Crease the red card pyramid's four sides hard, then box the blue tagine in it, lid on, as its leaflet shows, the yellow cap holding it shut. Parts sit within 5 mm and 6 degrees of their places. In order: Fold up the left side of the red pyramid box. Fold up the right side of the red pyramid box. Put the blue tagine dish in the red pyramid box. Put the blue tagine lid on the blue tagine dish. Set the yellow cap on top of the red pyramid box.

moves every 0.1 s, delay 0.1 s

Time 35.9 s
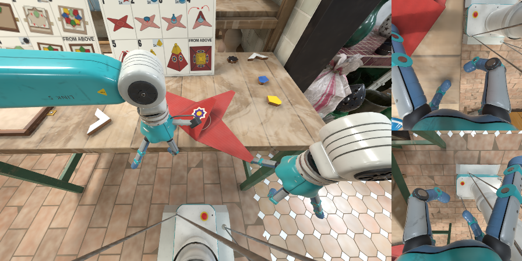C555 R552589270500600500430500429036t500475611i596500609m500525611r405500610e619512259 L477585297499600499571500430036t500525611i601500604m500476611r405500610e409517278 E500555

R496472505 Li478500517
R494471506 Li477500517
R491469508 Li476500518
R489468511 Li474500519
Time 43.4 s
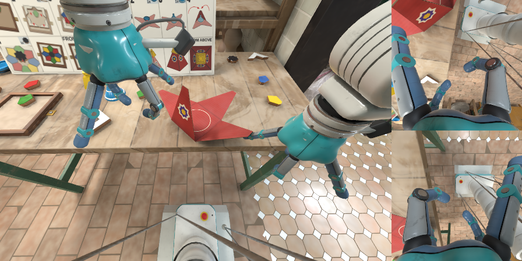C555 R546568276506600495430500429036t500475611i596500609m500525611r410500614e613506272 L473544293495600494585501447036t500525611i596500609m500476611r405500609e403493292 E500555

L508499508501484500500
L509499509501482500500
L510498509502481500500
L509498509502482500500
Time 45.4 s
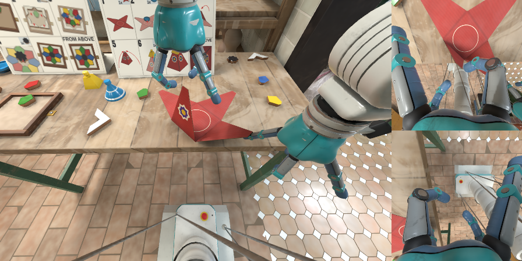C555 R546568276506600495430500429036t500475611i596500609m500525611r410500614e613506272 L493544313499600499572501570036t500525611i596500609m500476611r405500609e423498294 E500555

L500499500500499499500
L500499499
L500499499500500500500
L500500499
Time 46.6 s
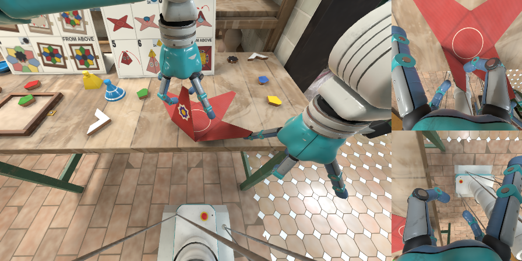C555 R546568276506600495430500429036t500475611i596500609m500525611r410500614e613506272 L492557314500600499573500569036t500525611i596500609m500476611r405500609e423503291 E500555

hold
L500499500
hold
L499499499t500495500m500504500r499500499
L497498496m500505500
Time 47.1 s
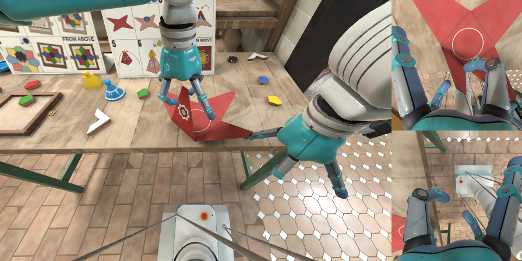C555 R546568276506600495430500429036t500475611i596500609m500525611r410500614e613506272 L492557314500600499573500569036t500525611i596500609m500476611r405500609e423503291 E500555

L494498493t500495500
L492498491t500496500m500505500
L492498491t500497500m500505500
L493498493t500497500m500505500
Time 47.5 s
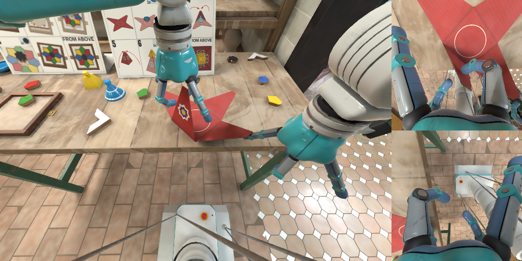C555 R546568276506600495430500429036t500475611i596500609m500525611r410500614e613506272 L489557312500600499573500569024t500519612i596500609m500481611r405500610e419504290 E500555

L495499495t500496500m500505500
L496499495t500496500m500505500
L495499495t500495500m500505500
L495499495t500495500m500505500
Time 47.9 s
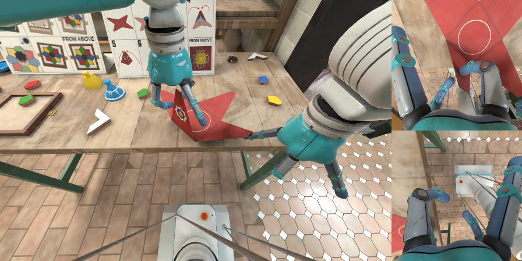C555 R546568276506600495430500429036t500475611i596500609m500525611r410500614e613506272 L487557309500600499573500569014t500514612i596500609m500487611r405500610e416505289 E500555

L496499495t500495500m500505500
L497500496t500495500m500505500
L498500497t500495500m500505500
L499500498t500494500m500505500
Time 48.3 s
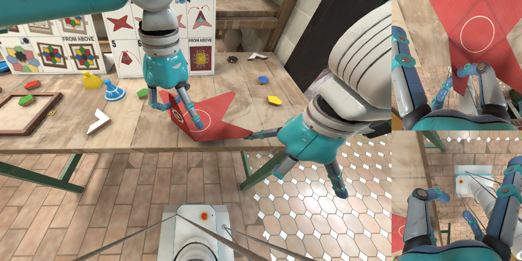C555 R546568276506600495430500429036t500475611i596500609m500525611r410500614e613506272 L485557308500600499573500569003t500508612i596500609m500492611r405500610e415505289 E500555

L500500499t500498499m500502499
L500501500t500496496i498500502m500507494r500500499
Lt500494494i495500504m500511490r503500502
L500501499t500493494m500512490r505500504
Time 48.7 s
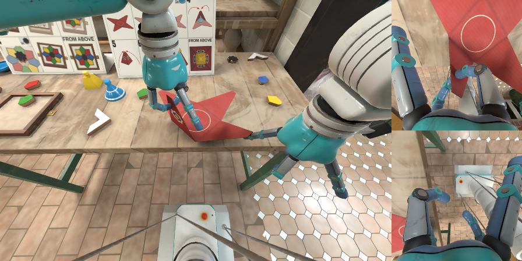C555 R546568276506600495430500429036t500475611i596500609m500525611r410500614e613506272 L485558308500600499573500569000t500506611i596500609m500494611r406500610e415505289 E500555

L500501499i495500504m500512491r505500504
L500501499i495500504r504500503
L500502499i495500504
Li494500504r502500501
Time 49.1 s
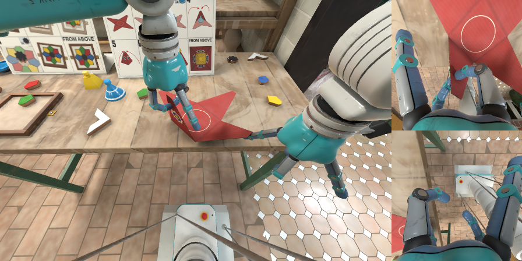C555 R546568276506600495430500429036t500475611i596500609m500525611r410500614e613506272 L485558308500600500573500569000t500505610i589500614m500494610r413500617e415506289 E500555

Li494500504
Li494500504
Li495500503
R499498500
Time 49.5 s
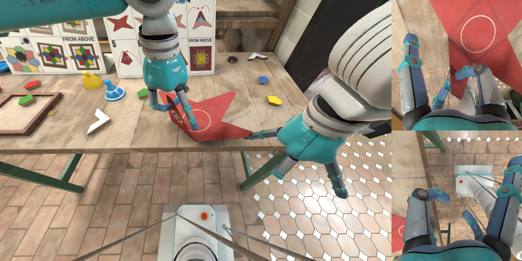C555 R546568276506600495430500429036t500475611i596500609m500525611r410500614e613506272 L485558308500600500573500569000t500505610i583500619m500494610r419500620e415506289 E500555

R494493502500501500500
R488488505500502500500
R484486507500503500500 Lt500494496i498500501
R482485510500503500500
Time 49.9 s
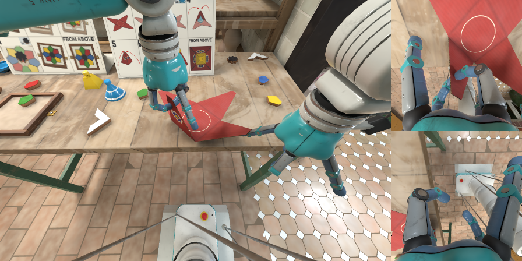C555 R542565278506600495428500430036t500475611i596500609m500525611r410500614e609506275 L485558308500600500573500569000t500505610i580500620m500494610r419500620e415506289 E500555

R481485515
R480487518
R480491520
R480495521
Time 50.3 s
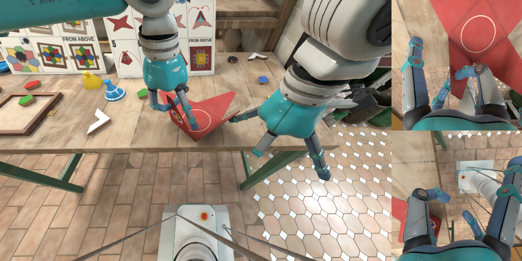C555 R535560284506600495427500432036t500475611i596500609m500525611r410500614e603505280 L485558308500600500573500569000t500505610i578500621m500494610r419500620e415506289 E500555

R479500521
R480505520r495500496
R482509518
R484513515r494500495
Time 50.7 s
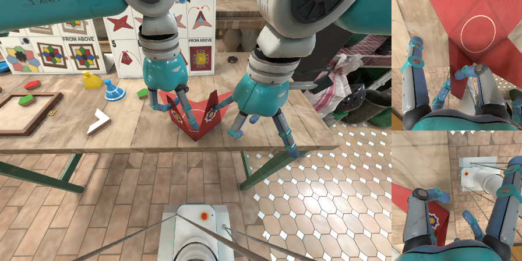C555 R525561295506600495427500432036t500475611i596500609m500525611r409500613e591505286 L485558308500600500573500569000t500505610i578500621m500494610r419500620e415506289 E500555

R487518512 Li499500500m500513490
R490522510500500500500r496500496
R493524507r496500496
R497525503r496500496 Li498500501
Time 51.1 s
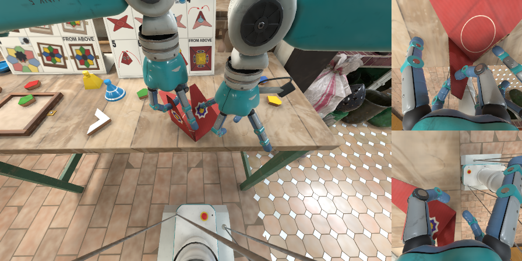C555 R520570300506600494427500432036t500475611i596500609m500525611r404500609e585508286 L485558308500600500573500569000t500505610i577500621m500494610r419500620e415506289 E500555

R501525498r495500495
R504522495r497500496
R507518492r497500496
R509514490
